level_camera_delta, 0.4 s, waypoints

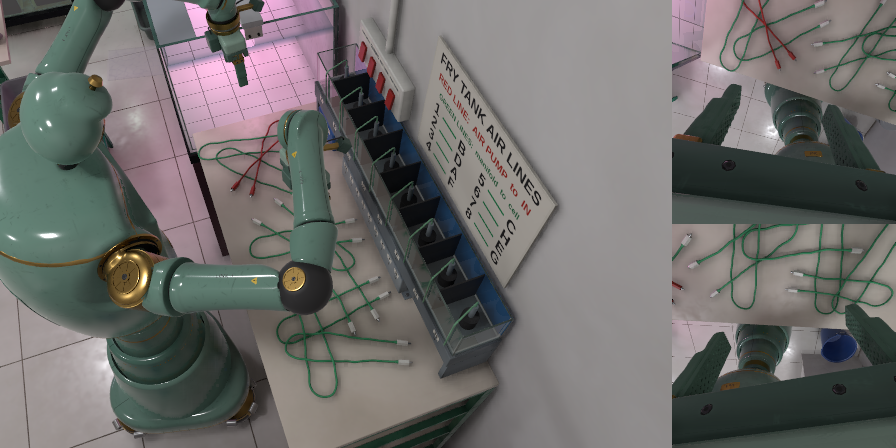R -48 990 680, 0 100 0, 60 0 -80, 110. L -217 918 985, 4 100 2, 45 0 -89, 78. Base. Camera 1351, 1 85 53, 100 -2 0

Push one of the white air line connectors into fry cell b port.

R500500500500500500500 L413531534503548490458 B500500500
